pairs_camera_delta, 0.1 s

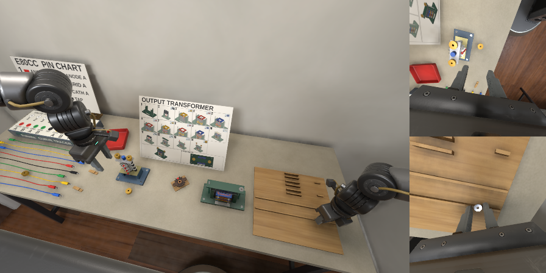R 445 314 676, 0 67 74, 98 -16 14, 25. L -350 88 623, 0 67 74, -20 73 -65, 43. Base. Camera 739, 0 -67 -74

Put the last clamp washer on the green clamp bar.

R: position x=+0 y=+1 z=+1 rotation rx=+0.0 ry=+0.1 rz=+0.0 grip=-15 | L: position x=+0 y=+0 z=+0 | base forward=+0 left=+0 turn_left=+0.0
